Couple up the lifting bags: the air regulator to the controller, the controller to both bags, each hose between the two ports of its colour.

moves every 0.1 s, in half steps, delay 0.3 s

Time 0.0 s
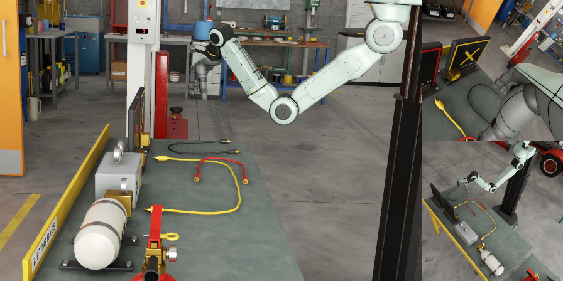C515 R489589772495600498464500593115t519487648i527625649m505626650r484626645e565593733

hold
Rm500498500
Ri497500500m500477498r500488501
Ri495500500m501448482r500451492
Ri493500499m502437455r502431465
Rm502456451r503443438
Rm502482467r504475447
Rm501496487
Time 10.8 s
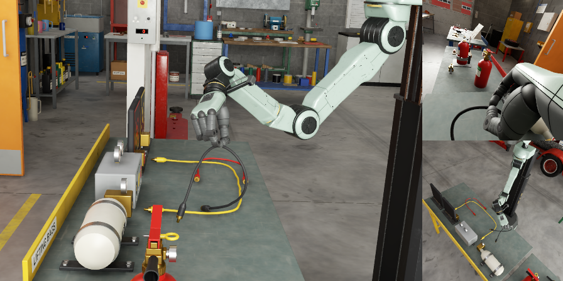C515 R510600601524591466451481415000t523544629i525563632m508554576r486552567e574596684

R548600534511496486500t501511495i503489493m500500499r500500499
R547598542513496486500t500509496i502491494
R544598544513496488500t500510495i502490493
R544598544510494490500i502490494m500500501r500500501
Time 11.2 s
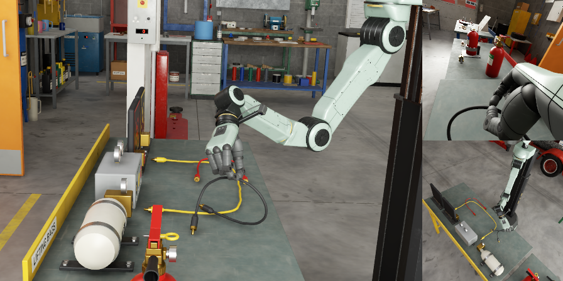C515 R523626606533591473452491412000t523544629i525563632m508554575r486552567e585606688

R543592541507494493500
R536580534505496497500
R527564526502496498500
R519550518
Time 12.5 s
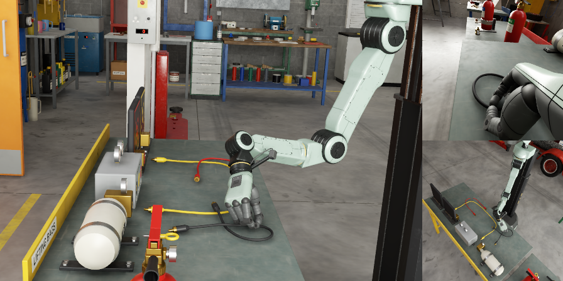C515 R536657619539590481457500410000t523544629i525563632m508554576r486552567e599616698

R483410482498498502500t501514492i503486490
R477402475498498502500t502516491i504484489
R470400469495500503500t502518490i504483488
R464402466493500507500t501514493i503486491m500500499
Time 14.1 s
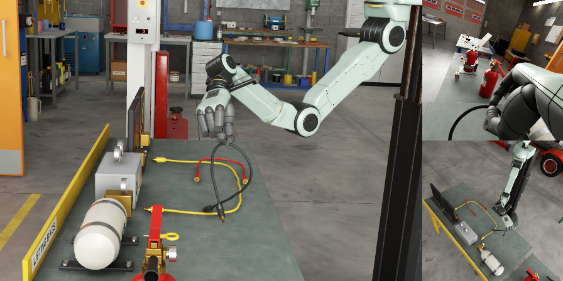C515 R508586591520590462460472413000t523544629i525563632m508554576r486552567e568585677

R461422461i504482487
R466434467
R473448474
R481466484
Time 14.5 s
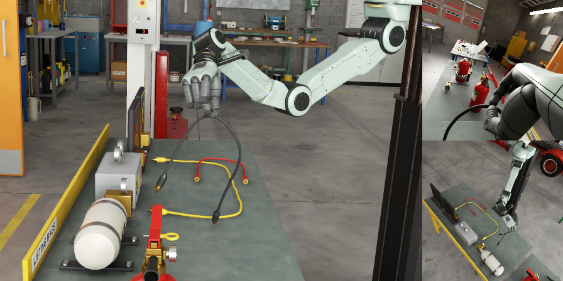C515 R497565580518590460462469413000t523544629i525563632m508554576r486552567e559565670

R493484494
hold
hold
R500500500
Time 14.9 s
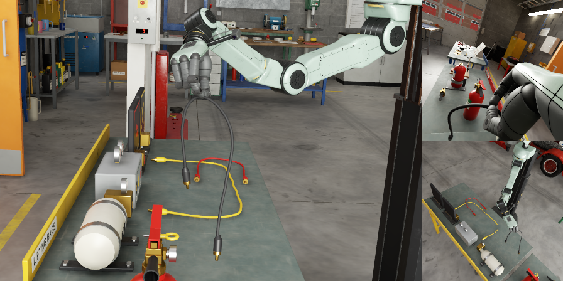C515 R492558576518590460461469413000t523544629i525563632m508554576r486552567e556555667

hold
hold
hold
hold
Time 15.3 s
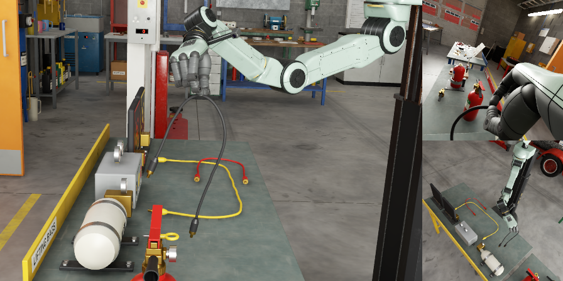C515 R492558576517590460461468413000t523544629i525563632m508554576r486552567e556555667

hold
hold
hold
hold
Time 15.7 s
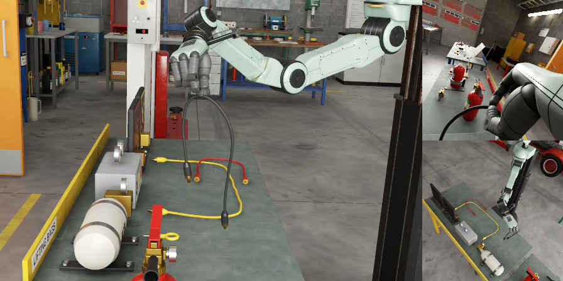C515 R492558576517590460461468413000t523544629i525563632m508554576r486552567e556555667

hold
hold
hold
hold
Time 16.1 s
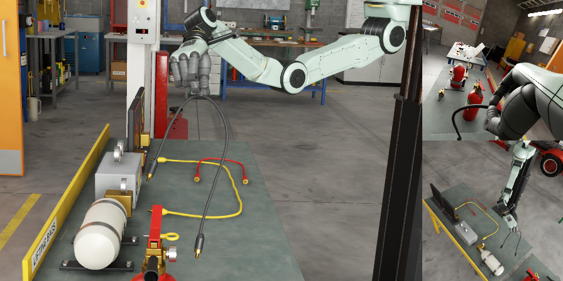C515 R492558576517590460461468413000t523544629i525563632m508554576r486552567e556555667

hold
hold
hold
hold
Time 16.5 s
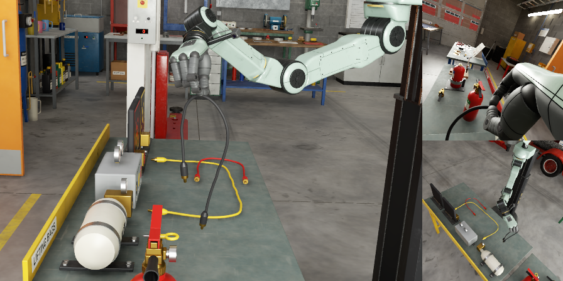C515 R492558576517590460461468413000t523544629i525563632m508554576r486552567e556555667

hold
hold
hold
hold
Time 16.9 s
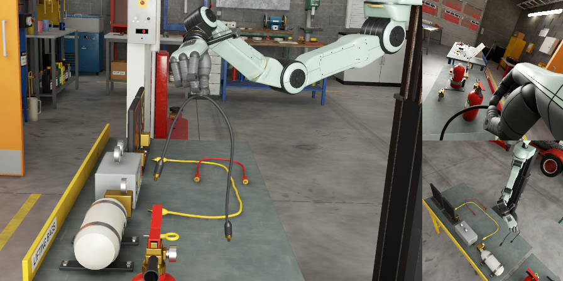C515 R492558576517590460461468413000t523544629i525563632m508554576r486552567e556555667

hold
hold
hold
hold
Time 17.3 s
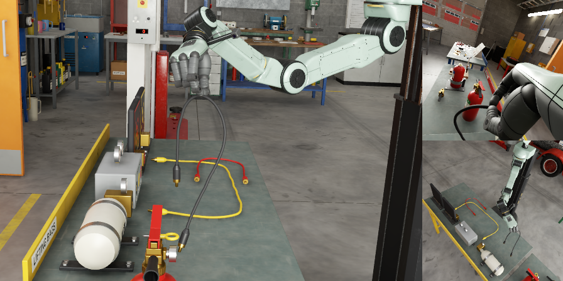C515 R492558576517590460461468413000t523544629i525563632m508554576r486552567e556555667

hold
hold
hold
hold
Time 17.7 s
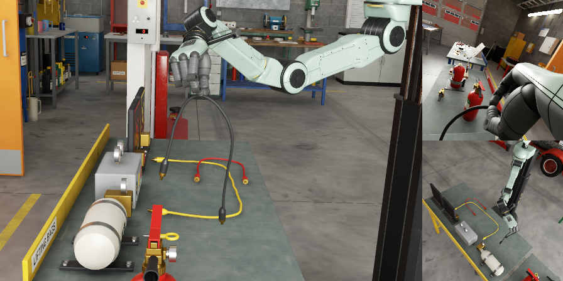C515 R492558576517590460461468413000t523544629i525563632m508554576r486552567e556555667

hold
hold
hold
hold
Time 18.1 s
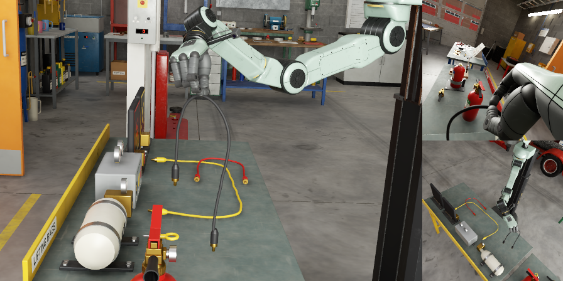C515 R492558576517590460461468413000t523544629i525563632m508554576r486552567e556555667

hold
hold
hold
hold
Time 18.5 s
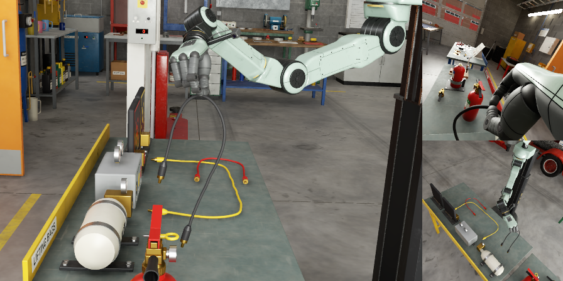C515 R492558576517590460461468413000t523544629i525563632m508554576r486552567e556555667

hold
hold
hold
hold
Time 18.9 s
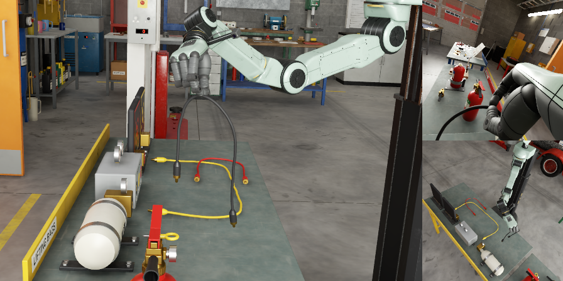C515 R492558576517590460461468413000t523544629i525563632m508554576r486552567e556555667

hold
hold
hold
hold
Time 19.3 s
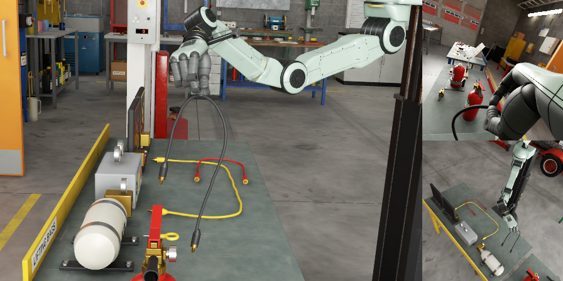C515 R492558576517590460461468413000t523544629i525563632m508554576r486552567e556555667

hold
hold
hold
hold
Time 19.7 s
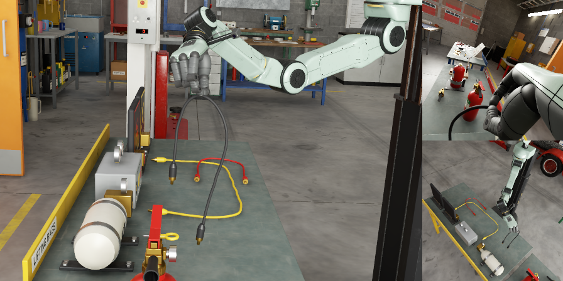C515 R492558576517590460461468413000t523544629i525563632m508554576r486552567e556555667

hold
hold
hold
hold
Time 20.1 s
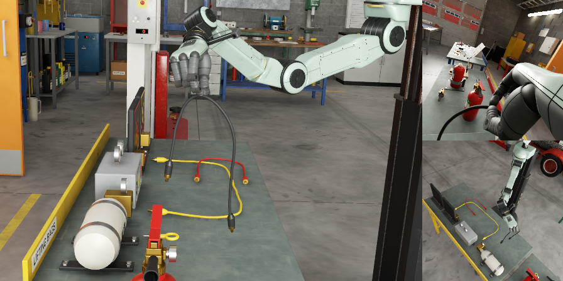C515 R492558576517590460461468413000t523544629i525563632m508554576r486552567e556555667

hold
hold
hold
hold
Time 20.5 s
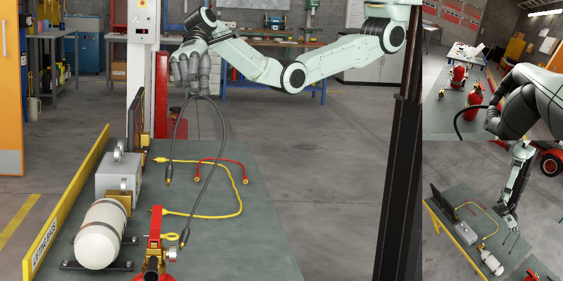C515 R492558576517590460461468413000t523544629i525563632m508554576r486552567e556555667

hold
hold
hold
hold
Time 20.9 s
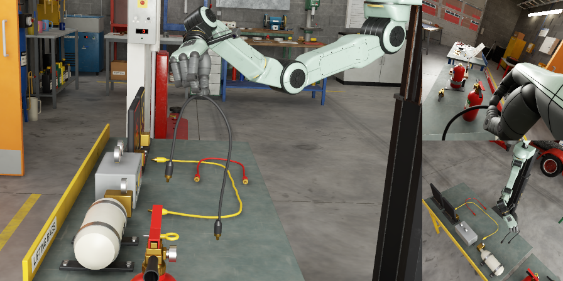C515 R492558576517590460461468413000t523544629i525563632m508554576r486552567e556555667

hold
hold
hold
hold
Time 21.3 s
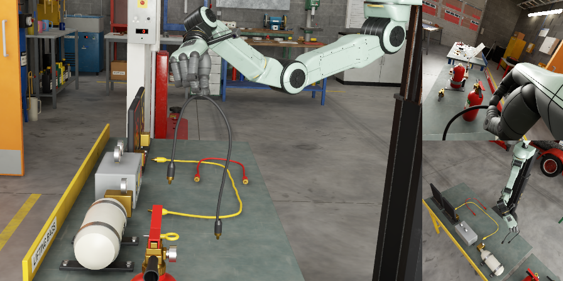C515 R492558576517590460461468413000t523544629i525563632m508554576r486552567e556555667

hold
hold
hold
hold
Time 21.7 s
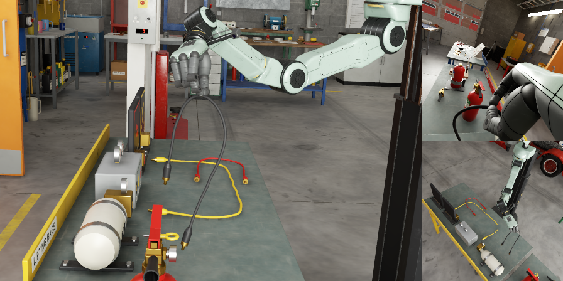C515 R492558576517590460461468413000t523544629i525563632m508554576r486552567e556555667

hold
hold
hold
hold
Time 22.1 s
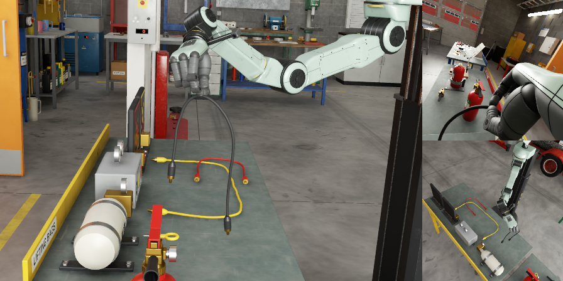C515 R492558576517590460461468413000t523544629i525563632m508554576r486552567e556555667

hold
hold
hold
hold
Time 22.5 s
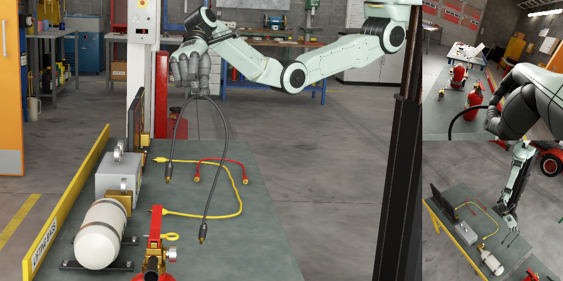C515 R492558576517590460461468413000t523544629i525563632m508554576r486552567e556555667

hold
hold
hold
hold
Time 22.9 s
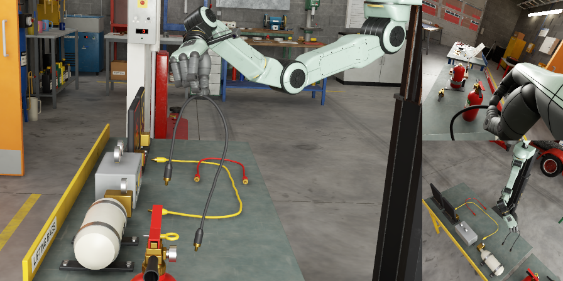C515 R492558576517590460461468413000t523544629i525563632m508554576r486552567e556555667

R510528510
R522558521
R531586529
R534596532500500498500
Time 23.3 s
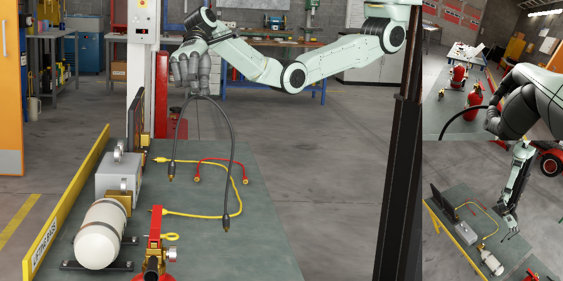C515 R493558577517590459461468413000t523544629i525563632m508554576r486552567e557558668

R538604534503500495500
R540602535506500493500
R541602537510500492500
R539600539513498488500
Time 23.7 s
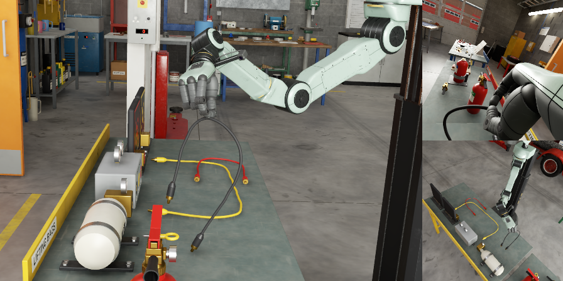C515 R500577583517590460461469414000t523544629i525563632m508554576r486552567e564578674

R539598539513498486500
R541596541513500486500
R544596544513500486500t502517491i504483488
R546594544513500486500t501513493i503487491m500500499r500500499
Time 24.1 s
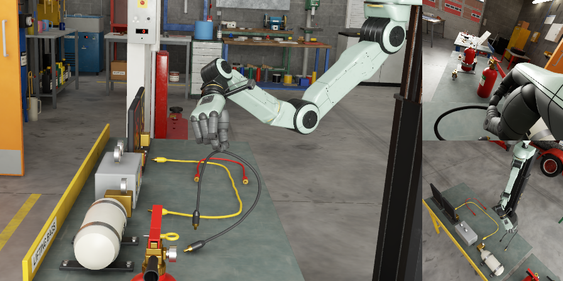C515 R509600591524591466459478412000t523544629i525563632m508554576r486552567e572591679

R546592546513500486500t500509495i502490493
R545592550513498488500
R545592550510498490500
R547590550507500493500i502490494m500500501r500500501
